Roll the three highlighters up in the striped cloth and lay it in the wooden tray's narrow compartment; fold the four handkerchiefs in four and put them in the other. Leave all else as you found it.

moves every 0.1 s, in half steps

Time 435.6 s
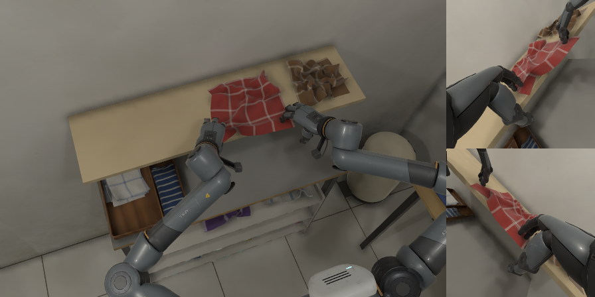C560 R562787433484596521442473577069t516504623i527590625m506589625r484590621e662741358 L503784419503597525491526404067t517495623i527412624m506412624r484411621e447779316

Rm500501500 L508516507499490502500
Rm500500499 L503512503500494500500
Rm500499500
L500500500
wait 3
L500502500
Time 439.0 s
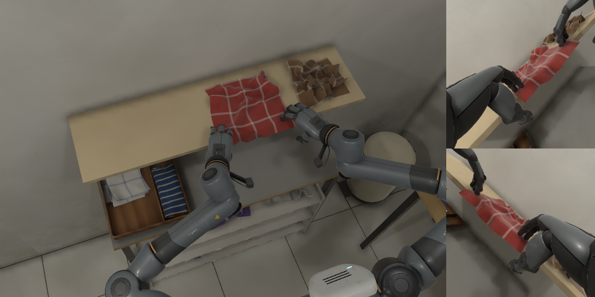C560 R561787434472589537446454570059t517510623i527586625m506586625r484583621e666747356 L508788416502589546496546412057t517489623i527416624m506416624r484418621e446788312

R494508504520500516500t500505500m500498500r500497500 L506510508524500498500t500492500i500506500m500503500r500504500
R496508505518498515500t500499500i500498500m500498500r500499500 L505508510524500498500t500498500i500503500m500503500r500501500
R494508504518498515500t500502500m500499500r500496500 L507506509523500500500t500495500i500503500r500504500
R494506504516500514500t501508500i500495500m500497500r500496500 L508506507522500499500t500501500r500501500
R494504504515500512500t500504500m500495500r500496500 L506506508520500499500t500498500i500503500m500504500r500503500
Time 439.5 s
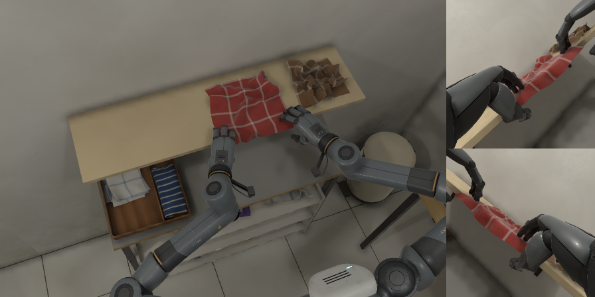C560 R560789436461576551454435561051t517515624i527581625m506583625r485579621e668753357 L510789419503576565496565424047t517484623i526421624m506419624r485422621e447798309

R494502504517500512500i500495500m500495500 L504506508520500499500m500504500
R495504502515498512500t499500500i500496500m500495500r500497500 L504506506520500499500t500497500i500503500m500504500r500502500
R497504503511498510500t500501500i500499500m500499500r500496500 L506504506515500499500i500501500m500500501r500504500
R497502503508500507500t500508499i500496499m500498499r500496500 L504502506511500500500t500491499i500505500m500501500r500504500
R497500501505500504500t500501500i500498500m500499500r500498500 Lt500499500i500501500r500502500
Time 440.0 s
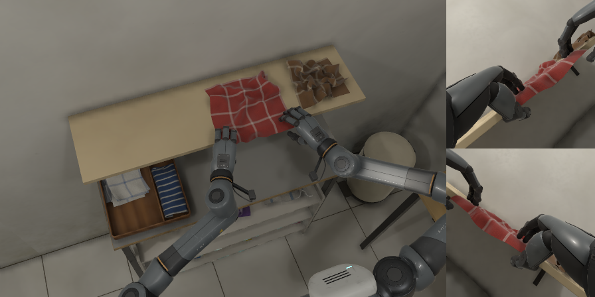C560 R558789437454566560460424552041t517519623i526576625m506577624r485574621e668757359 L511790421503565576497576435040t517480623i526425624m506422625r485426621e451807308

Rt501507499i500494499m500497500r500496500 Lt500493499i500505499m500504499r500503500
Rt500497500i500501500m500499500r500502500 Lt500504500i500499500m500502500r500498500
Ri500501500m500499500
Lt500505501
hold
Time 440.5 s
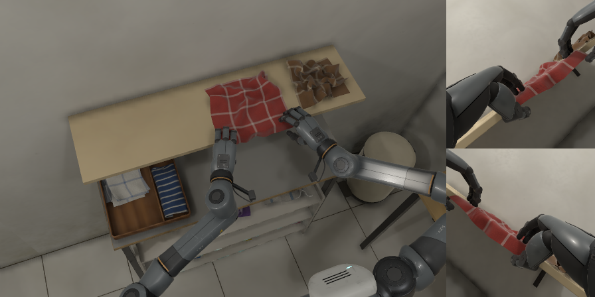C560 R558789437453565560460424551039t517520623i526574624m506575624r485575621e668757359 L511790421503565576497576435039t517481623i526426624m506425624r485425621e451807307

hold
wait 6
R500500500502500501500t500498500i500501500m500501500r500501500
R502500501503500503500t500497500i500503500m500503500r500503500 L500498500
R502502501505500504500e497496501 L499498502502500501500
R502502501507502505500t500497500i500503500m500503500e497498503 L499498502t500499500e497494501
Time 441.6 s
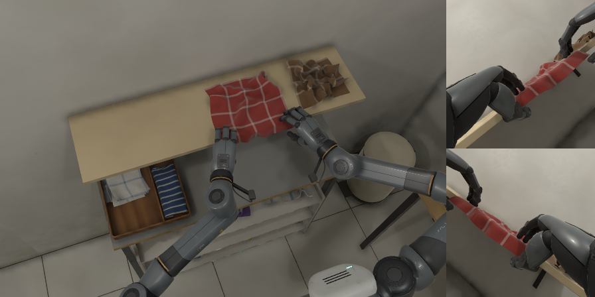C560 R558789438452562562462421549044t517517623i526577624m506578624r485578621e668757359 L511789422503564576497576436040t517482624i526426624m506425624r485425621e451807308

R500500500507502505500t500497500i500503500m500502500r500502500 L499498502
R500502500505500504500t500497500m500502500r500502500 L499496502
R499500502503500503500t500497500i500503500m500503500r500503500
R499500504503500503500 L499498502t500499500r500502499
R495500515r500502500 L497498508m500501500r500501500
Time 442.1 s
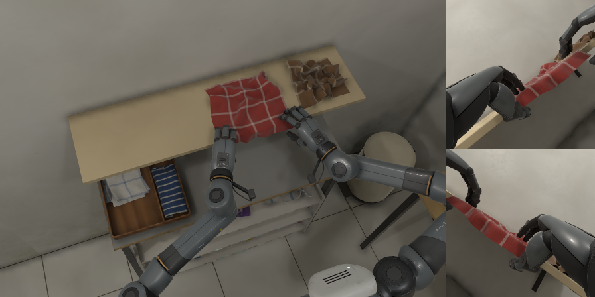C560 R558789438451558565465418546052t517513623i527581624m506581624r484581621e667758360 L511789422503564576497577436039t517481624i526426624m506425624r485426621e450806308

R491500524t500501500i500499500m500499500r500499500 L496496511t500499500i500501500m500502500r500501500
R493500519r500499500 L497496509t500495499i500502500m500501500r500505500
Rt500503500i500497500m500498500r500497500 Lt500498500i500501500m500501500r500502500
R501496498498500499500t500503500i500499500m500499500r500495500 Lt500496499i500501500r500504500
R501494496499500497500t501509500i500496500m500498500r500495500 L501496498498500499500t500492499i500504500m500502500r500503500
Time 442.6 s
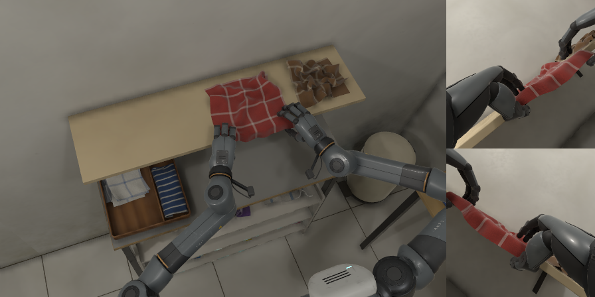C560 R557789441451558565465419547047t517516623i526579624m506580624r485577621e666759362 L511788424503565576497576436033t517477623i526427624m506427624r485430621e451806309

R501494496499500497500t500500501i500500501m500499500r500498500 L501496498t499500500i500499500m500499500r500501500
R501494496496500499500t500505500i500496500m500498500r500497500 L499498497496500501500t500496500i500503500m500502500r500502500
R501494496497500497500t499500500i500498500m500498500r500499500 L499496497496500501500t500496500m500502500r500502500
R502492494497500497500t500502500i500496500m500495500r500498500 L501496498496500501500t500495499i500504500
R502494494t500503500i500498500m500499500r500497500 L501496498t500496499m500502500r500503500
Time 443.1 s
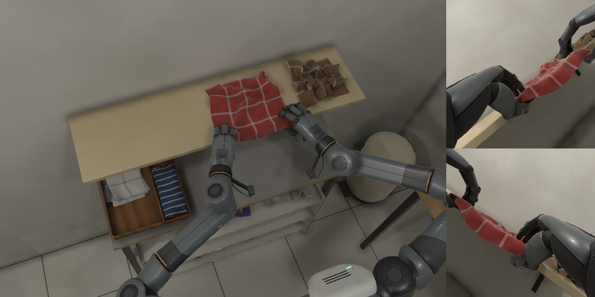C560 R558787440452561563463421549039t517520623i526575625m506576624r485574621e667758360 L511787423503567574497574433025t517471623i526431624m506429624r486433621e450803310

R504496495498500499500t501509499i500494499m500498500r500496500 L501498498498500499500t500504500i500501500m500502500r500498500
Rt500501500i500498500r500499500 Lt500506501i500499500
Rt500497500i500501500m500498500r500502500 Lt500505501i500499500
hold
Rt500497500
hold
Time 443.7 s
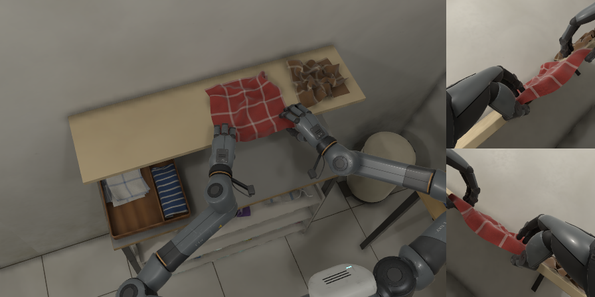C560 R558787440452562563463421549037t517520623i526574625m506574624r485574621e667757360 L511787423503568573497574432028t517476623i526431624m506431624r485431621e450803310

hold
R500498500498500499500t500501500i500499500m500499500r500499500 L501498498497500501500t500499500i500501500m500501500r500501500
R500498500497500497500t500504500i500498500r500494500 Lt500495499r500505500
R501496498495500496500t500502500m500498500r500498500 L501496498497500501500t501488498i500505499m500502500
R499494496495500496500t500502500m500499500r500495500 L499496497496500501500t501482495i499509498m500504499
R501494496495500496500t501508499i500495499m500497500r500497500 L499496497t501483495i499509497m500505498r500502500
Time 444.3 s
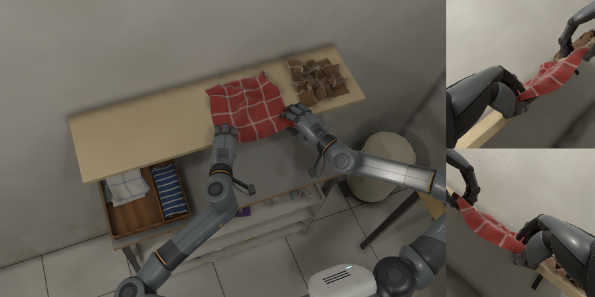C560 R558786439454565561461424552033t517522623i526572625m506572624r485570621e667756359 L511787423503570572496572430015t518466622i525436624m506433624r486435621e449801310

R501496498495500496500t500504500i500495500m500496500r500495500 L499496497496500499500t501489497i499507499m500505499r500503500
R501496498495500496500m500496500 L498494499496500501500t500497499i500501500m500502500
R500498500495500496500t499502501i500497501m500496501r500496500 Lt499504502i500497502m500500501r500503500
R500498500495500496500i500496500m500496500 L497496501497500501500r500503500
R501496498495500496500t500503500i500495500m500495500r500496500 L498496499
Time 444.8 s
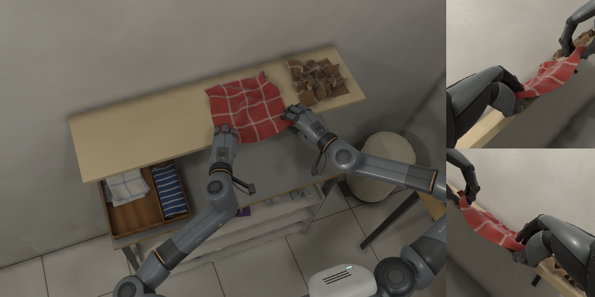C560 R558786439456569557458428555022t517528624i525566625m506567625r486564621e667755358 L510786422503572569496569428008t518463621i525439624m506437624r486439621e449799311

R501496496497500497500t500505500i500495500m500494500 L501496496498500499500t500500501i500501500m500501500r500502500
R501496496497500497500t501508498i500496499m500498499r500496500 L501498496496500499500t500499500
R503496497495500496500t501515496i499492498m500496499r500496500 L499498497t500497499i500502499m500502500r500501500
R503496497t502519493i499489496m500495497r500495500 L499496497497500501500t500497499i500502500m500502500r500501500
R501496496497500497500m500495498 Lr500501500
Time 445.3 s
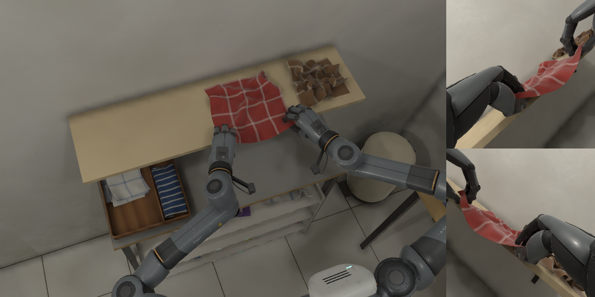C560 R559785438458573555456431558000t518542620i524556623m506560623r486558621e668753357 L510785422503574567496568426006t518462621i525440623m506439624r486441621e448797311

Rt499491503i500503501m500498501 L501498496
R501498498t499489504i500505502 L501500498498500499500t500499500i500501500m500501500r500501500
Rm500499502 Lt500499500i500501500r500501500
Rt501504500i500498500m500500499r500498500 Lt500498500m500501500
Rt500501500i500499500m500499500r500501500 L500500500i500502500m500501500r500501500
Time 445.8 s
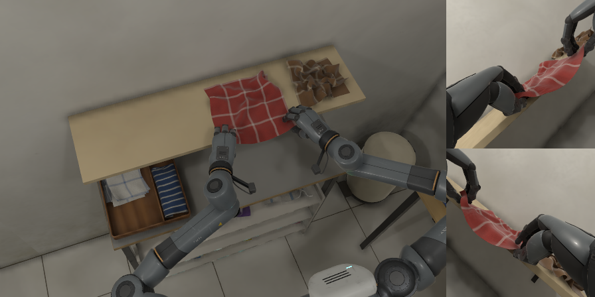C560 R559784438459574554455432558008t517534624i525560625m506557624r487556621e668753357 L511785421503574567496567426003t518460621i525442624m506440624r487443621e448797311

Rt500503499r500499500 Lr500501500
Rt501507498i500496499m500497500r500497500 Lt500499500m500501500r500502500
Rt500499500i500499500m500500501r500499500 Lt500498500i500502499m500502500
Rt500499500m500499500r500499500
Rt500505498i500496499m500498499r500498500 Lr500501500
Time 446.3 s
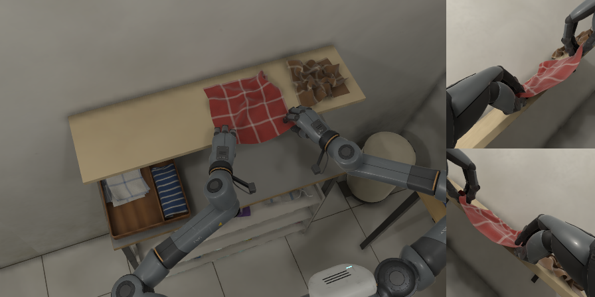C560 R559784438459574554455432558003t517538623i524557624m506556625r487554621e668753357 L511785421503574567496567426000t517458622i524443623m506442624r487445621e448797311

Rt501514495i499492497m500496498 Lm500501500r500501500
Rt502516494i499491496m500495498 Li500502500
Lt500498500r500501500
Lm500501500
Lt500497499i500503499r500501500
Lm500502500r500501500
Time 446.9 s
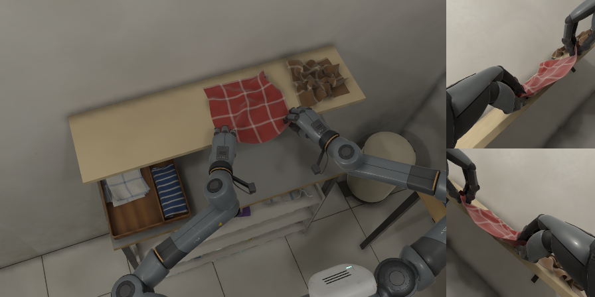C560 R559784438459574554455432558000t517543621i524556624m506554624r487552621e668753357 L511785421503574567496567426000t517458622i524443624m506443624r487446621e448797311

Rt502511496i499492497 Lr500501500
Lr500501500
Rt502510497r500499500
Rt502511496
Rt502512495i499491497
Ri499490497m500496498
hold
Rt502512495
Rr500499500
Rt502513495i499490496
hold
hold
Rm500495498
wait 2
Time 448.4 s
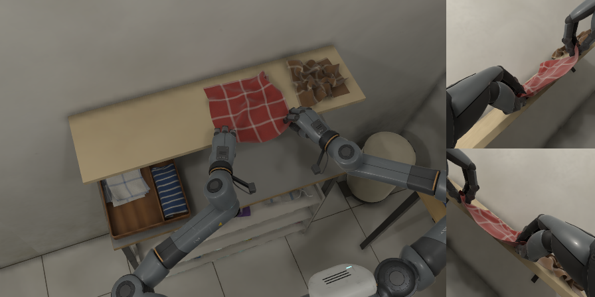C560 R559784438459574554455432558000t517544622i524556624m506553624r487550621e668753357 L511785421503574567496567426000t517458622i524444624m506444624r487447621e448797311

R501486498 L502488494502500501500
R502472494502500501500 L503472491503500499500
R503456491503500503500 L503456486504500499500
R504444489 L506444483504500499500
R506438489501500503500 L508440484504500499500
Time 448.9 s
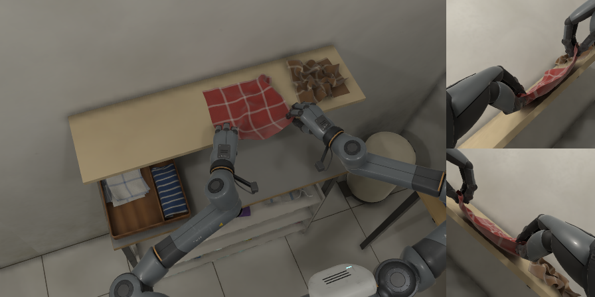C560 R560774436458572555456431557000t517544622i524556624m506553624r487550621e669751354 L512775418503572569497569428000t517458622i524444624m506445624r487447621e447794312

R506438489 L507440486
R506438489502500501500 L507440486502500501500e497464509
R508438490 L507440486503500499500e499464510
R510438491502500501500 L508438488503500499500e502468513
R508438490 L510438489e503464516
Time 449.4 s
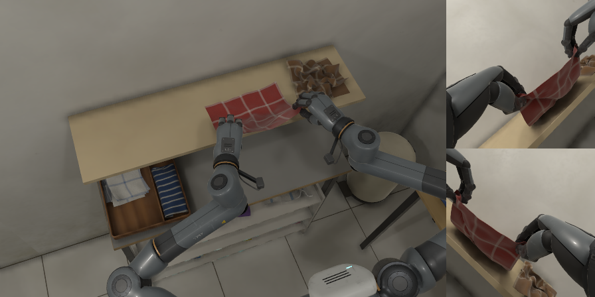C560 R562757433457571556457430556000t517544622i524556624m506553624r487550621e671748349 L514758415504571571497571429000t517458622i524444624m506445624r487447621e447785315

R510440491501498503500 L510440489502500501500
R512440491 L510440491
R512438491502500501500 L512438491
R510438491502500501500 L512438491
R510440491502498501500 L510440491502500501500
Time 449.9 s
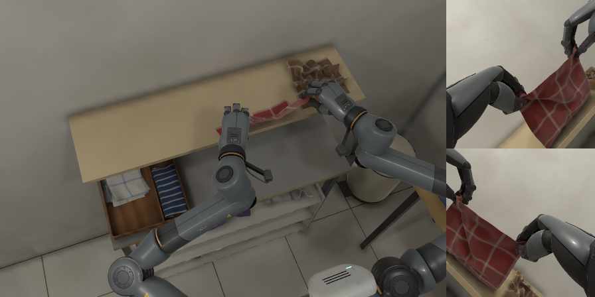C560 R565741430456570556456429555000t517544622i524556624m506553624r487550621e672746346 L517742412503570571497571430000t517458622i524444624m506445624r487447621e449776320

R512438491 L510440491
R512438491 L512438491
R510442491502498501500 L512440491
R509454493 L509452493e511466510
R506466496 L506466496e505476504
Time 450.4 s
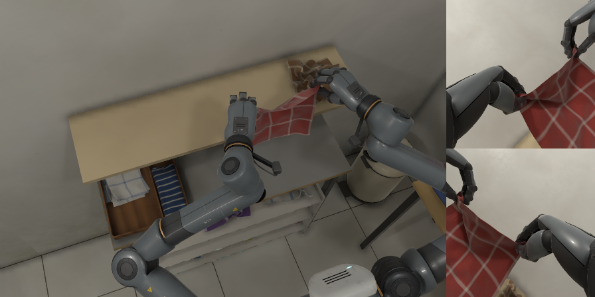C560 R568726428454570556456428554000t517544622i524556624m506553624r487550621e672744345 L519727410503570572497572430000t517458622i524444624m506445624r487447621e453766324

R503482499 L501482498e502488501
R500494500 L500496500
L500500500
hold
R501500498
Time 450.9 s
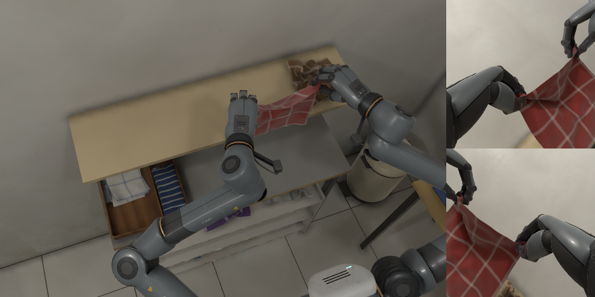C560 R568724428455569556456428554000t517544622i524556624m506553624r487550621e671744345 L519725410503570572497572430000t517458622i524444624m506445624r487447621e453764324

hold
hold
hold
hold
hold
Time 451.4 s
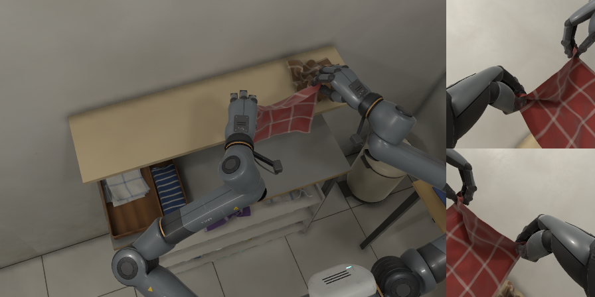C560 R568724428455569556456428554000t517544622i524556624m506553624r487550621e672744345 L519725410503570572497572430000t517458622i524444624m506445624r487447621e453764324

hold
hold
hold
hold
hold
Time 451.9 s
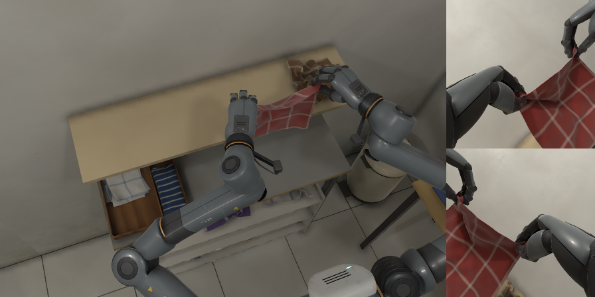C560 R568725428455569556456428554000t517544622i524556624m506553624r487550621e672744345 L519725410503570572497572430000t517458622i524444624m506445624r487447621e453764324

hold
hold
hold
hold
hold
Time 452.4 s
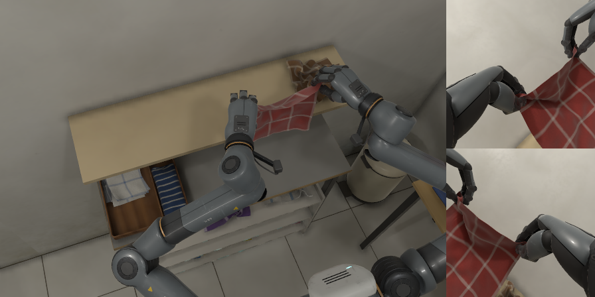C560 R568724428455569556456428554000t517544622i524556624m506553624r487550621e672744345 L519725410503570572497572430000t517458622i524444624m506445624r487447621e453764324

hold
hold
hold
hold
hold
hold
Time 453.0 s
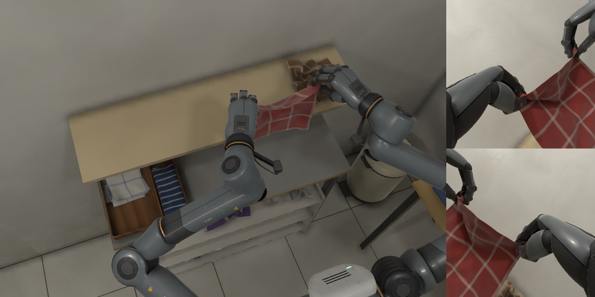C560 R568724428455569556456428554000t517544622i524556624m506553624r487550621e672744345 L519725410503570572497572430000t517458622i524444624m506445624r487447621e453764324

hold
hold
R515510501 L515510501
R530522500503498503500 L530522500502500501500
R547536500504496506500 L548536502502498501500
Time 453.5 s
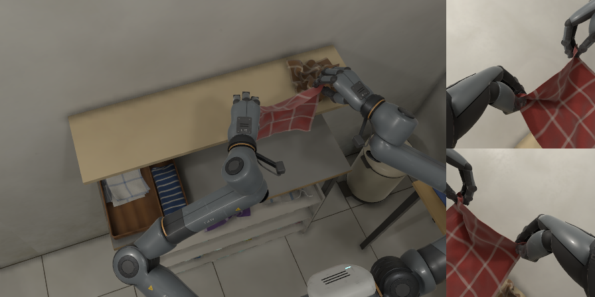C560 R570727428454569556456427553000t517544622i524556624m506553624r487550621e674746343 L522728410503569572497572431000t517458622i524444624m506445624r487447621e454765325

R559548502506496506500 L560548504
R562556505506496506500 L560556504502498501500
R558560504506496506500 L556558503502498501500
R552560502508496507500e521542452 L554560504502496501500
R552562502508496507500 L554562504
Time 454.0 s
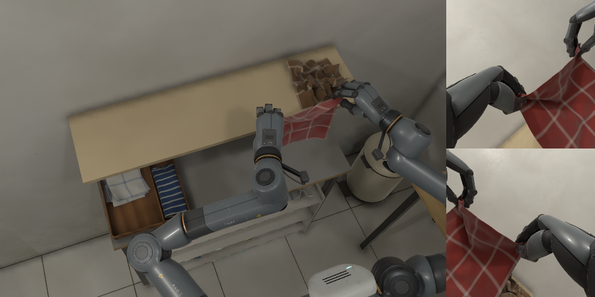C560 R586742429448561559459421546000t517544622i524556624m506553624r487550621e681756328 L538742411501568573498573432000t517458622i524444624m506445624r487447621e461771333

R552562504508496507500 L552562504500498500500e527516525
R551566505508496507500 L551564501500496500500
R547568504508496507500 L547564500
R545572503507496509500 L544568501500496500500
R543572505509496510500 L544568501500496500500e531520520
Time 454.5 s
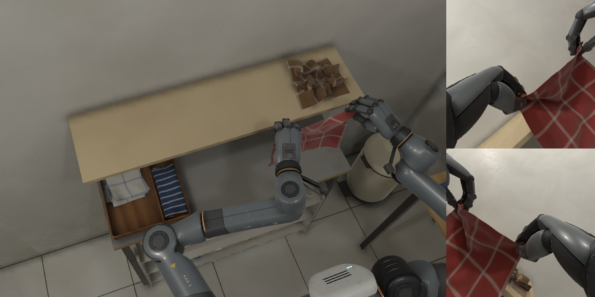C560 R599759430441552562464415538000t517544622i524556624m506553624r487550621e684774319 L551760412499568574501574432000t517458622i524444624m506445624r487447621e469777339

R543572505509496510500 L544570501502496501500
R543572505509496510500 L542570500502496501500
R541570504509494510500e501496485 L540568501500496500500
R540570506509494510500e507452498 L541568504500496500500
R542570508509496510500e507430515 L540568506500494500500
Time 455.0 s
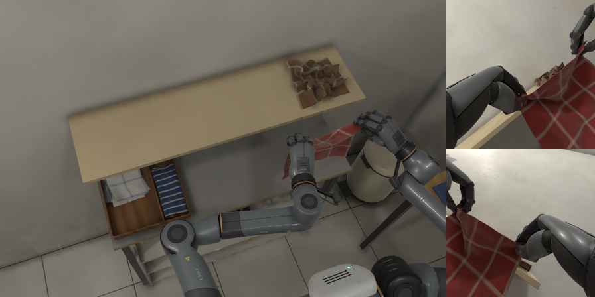C560 R611778431433540563471408527000t517544622i524555624m506553624r487550621e683778315 L563779412496567574503574433000t517458622i524444624m506445624r487447621e479784344

R540570512507496509500e501420539 L541568510502494501500
R538570518507496509500e494418566 L540568512502496501500
R536568525509494510500e481422595 L541568515502496501500
R531566532509494510500 L541566515502496501500
R526564539509494510500 L540564514504496499500e544518507
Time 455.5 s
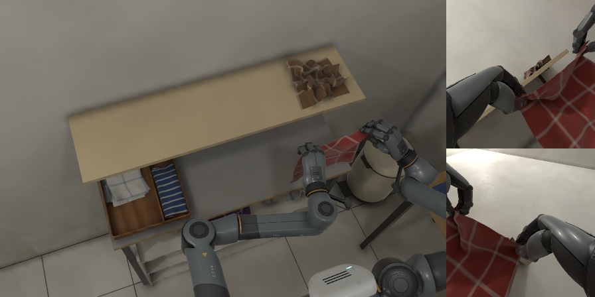C560 R621797437428528563479404518000t517544622i524555624m506553624r487550621e680758335 L575797416492565575506576435000t517458622i524444624m506445624r487447621e491791347

R517560547507492509500e443488630 L536560513504496499500
R498552554506490508500e441518617 L524548509502494501500t501496499i500504499
R475542559504488508500e444538597 L512538502500492500500t501497499i500503499
R455526560502488505500e453544572 L504526499500492500500
R443516558502488505500e462550552 L500516500500490500500
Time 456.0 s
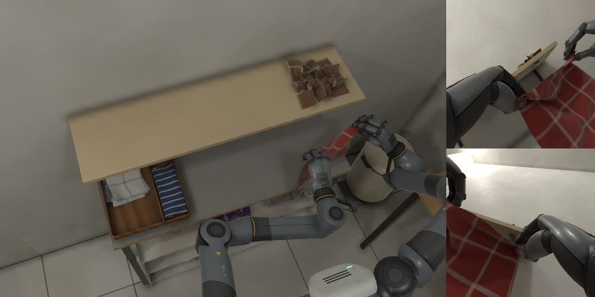C560 R619809452420519557485402511000t516544622i524555624m506553624r487550621e665762364 L581810418488564576510577437000t517458622i524444624m506445624r487447621e500795348

R439508553501490503500e468548542 L499508497500490500500
R436506549501490503500e466544537 L501506498500490500500
R431502543500490500500 L498504499500490500500
R428502536500490500500 L494502498500492500500
R424500528500490500500 L491500495500492500500
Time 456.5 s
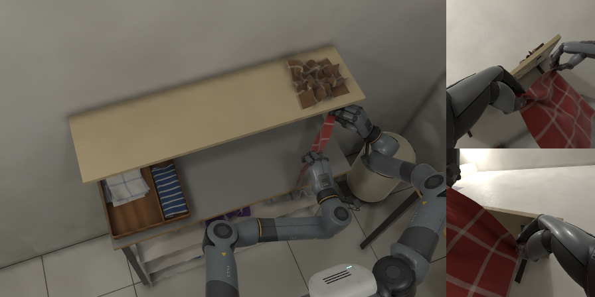C560 R601811464414517549486401509000t516544622i524555624m506553624r487550621e655773374 L580812418481564574516577438000t517458622i524444624m506445624r487447621e505797347

R422500521500490500500 L491500497500492500500
R423498513500492500500 L491500497500492500500
R421500508500494500500 L491500497500492500500
R421500502501494498500e465504520 L489500496502492501500
R420500497501494498500e464496517 L487500493502492501500
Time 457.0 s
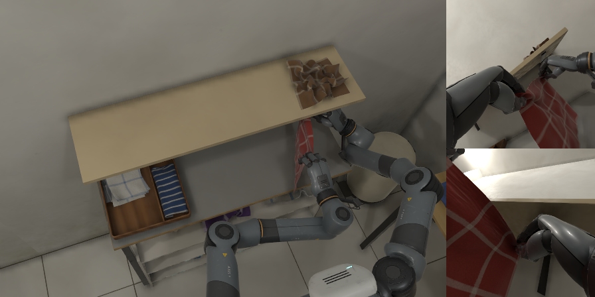C560 R580812468411517542485401507000t516544622i524555624m506553624r487550621e644777380 L577812417475564573521577440000t517458622i524443624m506445624r487447621e506798347

R420498493500494500500 L486500493500492500500
R423500490500496500500 L487500493500494500500
R438500489 L489500496500494500500
R457500491500498500500 L492500497
R479498495
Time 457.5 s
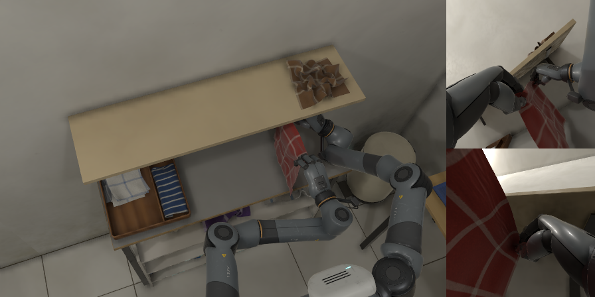C560 R561811465409517538484401507000t516544622i524555624m506553624r487550621e638777383 L574812415471564571524577441000t517458622i524443624m506444624r487447621e505799347

R492500497
R500500500
hold
hold
hold
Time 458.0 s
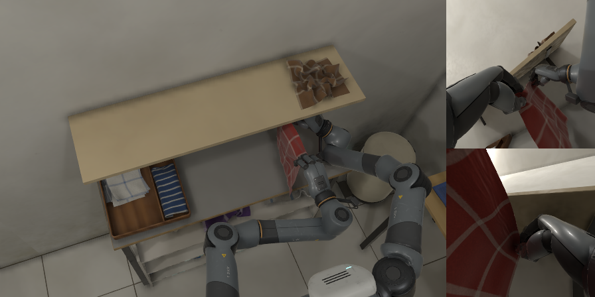C560 R561812465409517538484401507000t516544622i524555624m506553624r487550621e638777383 L574812415471564571524577441000t517458622i524443624m506444624r487447621e505799347

hold
hold
hold
hold
hold
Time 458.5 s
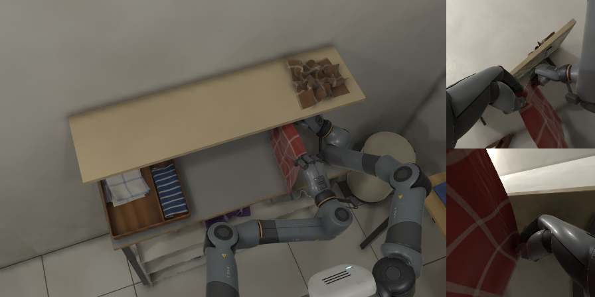C560 R561812465409517538484401507000t516544622i524555624m506553624r487550621e638777383 L574812415471564571524577441000t517458622i524443624m506444624r487447621e505799347

hold
hold
hold
hold
hold
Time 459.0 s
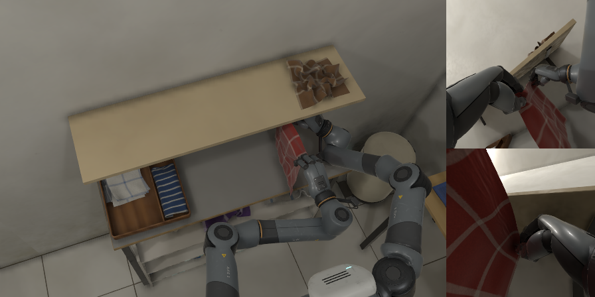C560 R561812465409517538484401507000t516544622i524555624m506553624r487550621e638777383 L574812415471564571524577441000t517458622i524443624m506444624r487447621e505799347

hold
hold
hold
hold
hold
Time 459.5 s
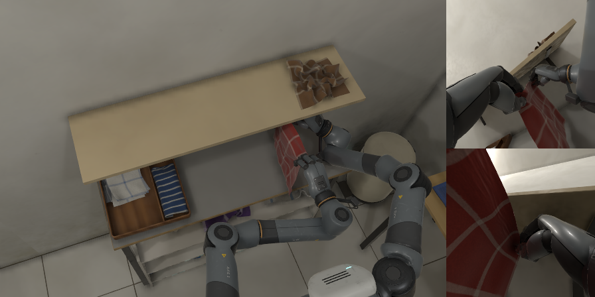C560 R561812465409517538484401507000t516544622i524555624m506553624r487550621e638777383 L574812415471564571524577441000t517458622i524443624m506444624r487447621e505799347

hold
hold
hold
hold
hold
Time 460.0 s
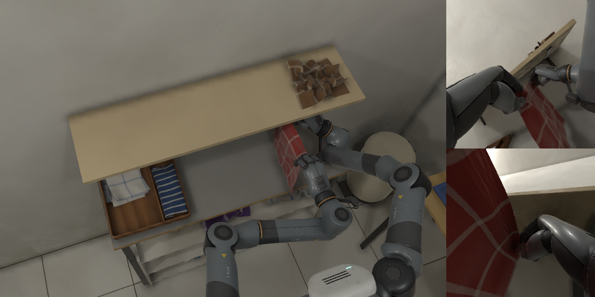C560 R561812465409517538484401507000t516544622i524555624m506553624r487550621e638777383 L574812415471564571524577441000t517458622i524443624m506444624r487447621e505799347

hold
hold
hold
hold
hold
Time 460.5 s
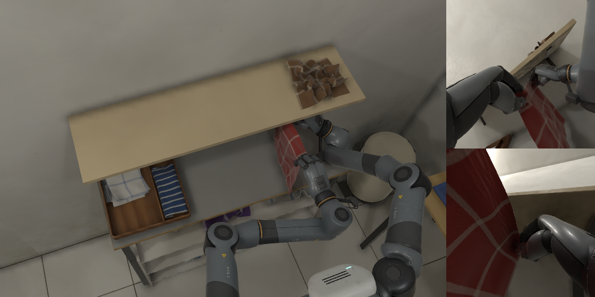C560 R561812465409517538484401507000t516544622i524555624m506553624r487550621e638777383 L574812415471564571524577441000t517458622i524443624m506444624r487447621e505799347

hold
R488502498499498497500 L493502495500498500500e497494497
R474506495498498495500 L483508494498496499500
R461512490497498490500 L471514492496496499500
R451518489496496488500 L464518489496496499500
